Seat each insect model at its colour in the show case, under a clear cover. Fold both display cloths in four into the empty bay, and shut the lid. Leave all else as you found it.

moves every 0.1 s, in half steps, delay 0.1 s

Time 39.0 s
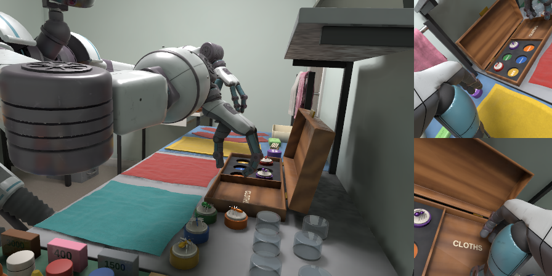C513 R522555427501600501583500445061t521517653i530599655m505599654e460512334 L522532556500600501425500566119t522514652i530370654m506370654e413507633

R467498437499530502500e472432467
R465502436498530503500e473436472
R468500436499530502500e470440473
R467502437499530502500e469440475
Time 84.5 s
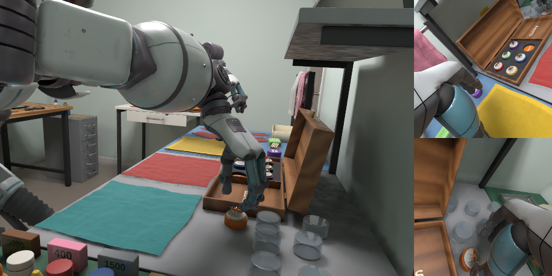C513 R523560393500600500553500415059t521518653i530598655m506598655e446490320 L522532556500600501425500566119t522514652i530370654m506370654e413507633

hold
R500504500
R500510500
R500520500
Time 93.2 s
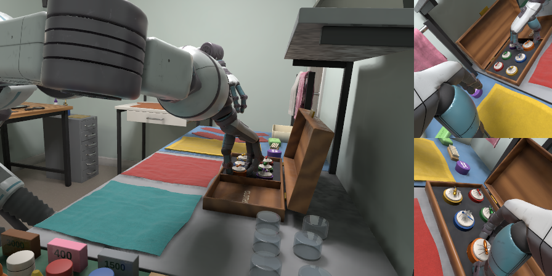C513 R531569462500600500590500543042t521526653i530590655m506586654e468494343 L522532556500600501425500566119t522514652i530370654m506370654e413507633

hold
Rt500499500i500501500m500501500
Rt500499500i500501500m500502500
Rt500497500i500504500m500504500
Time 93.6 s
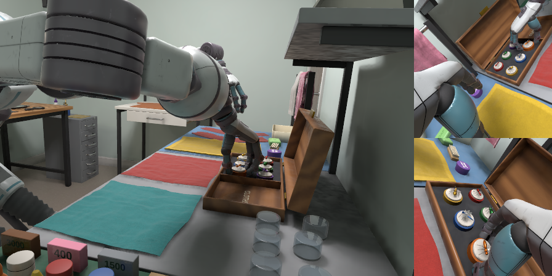C513 R531568462500600500590500544045t520524653i530592655m506587655e468494343 L522532556500600501425500566119t522514652i530370654m506370654e413507633

Ri500505500
Ri500503500
hold
hold
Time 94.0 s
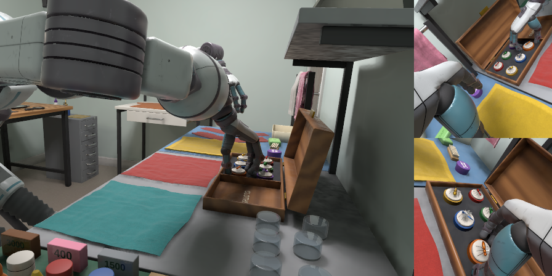C513 R531568462500600500590500544052t520521653i530596655m505591655e468494343 L522532556500600501425500566119t522514652i530370654m506370654e413507633

hold
R500492500
R500484500e501486503
R500472500t500501500i500499500m500502500e498480499
R500468500t501501500i500498500e499478502
R500468500m500502500
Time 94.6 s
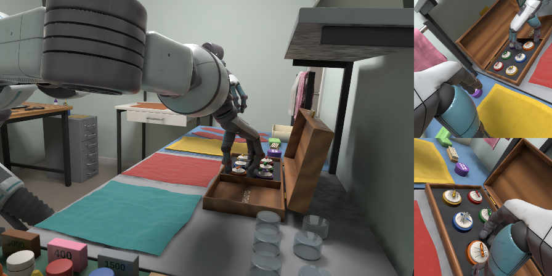C513 R531566462500600500590500543052t520521653i530596655m505592655e468492343 L522532556500600501425500566119t522514652i530370654m506370654e413507633

R500474500
hold
hold
hold
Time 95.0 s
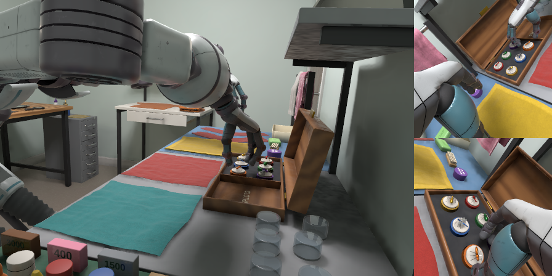C513 R531560462500600500590500544051t521522653i530594655m505594655e468489343 L522532556500600501425500566119t522514652i530370654m506370654e413507633

R500500500
hold
R501494496t500497500i500503500m500503500
R502486487t500494500i500507500m500507500
R500476471t500493500m500507500
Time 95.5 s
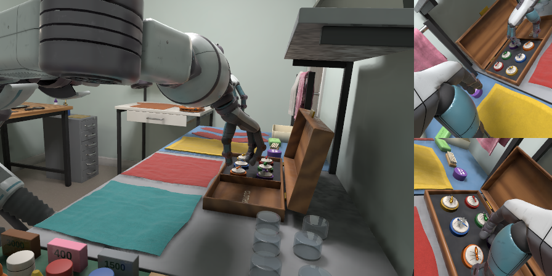C513 R531560462500600500590500544055t521520653i530596655m505596655e468489343 L522532556500600501425500566119t522514652i530370654m506370654e413507633

R498468456
R498470441e460484455
R500482428e453492447
R500496421500498500500e448502444
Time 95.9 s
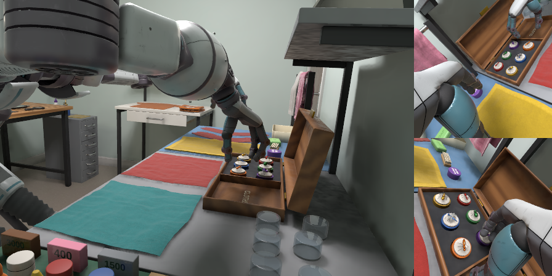C513 R531554452500600500590500544065t521515653i530601655m505601655e462487336 L522532556500600501425500566119t522514652i530370654m506370654e413507633

R500502416e445508445
R500500416e445502449
R498502417e444502451
R498502420e444504454
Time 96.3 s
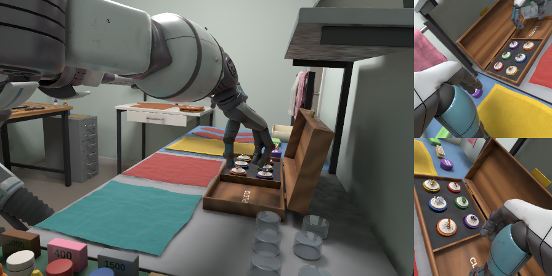C513 R531554436500600500590500544066t521515653i530601655m505601655e451488325 L522532556500600501425500566119t522514652i530370654m506370654e413507633

R499502418e443506455
R500502416e444510458
R500500416500498500500e441508459
R499500418e443510462
